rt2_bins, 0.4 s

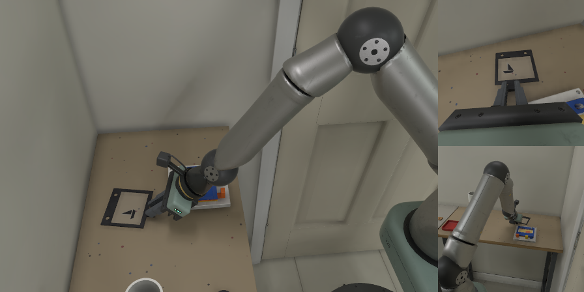R 674 -147 27, 69 -14 -71, -20 -98 0, 15. Base. Camera 578 414 773, -7 -71 -70, -99 10 0

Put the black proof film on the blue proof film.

0 128 128 144 128 128 128 253 128 128 128
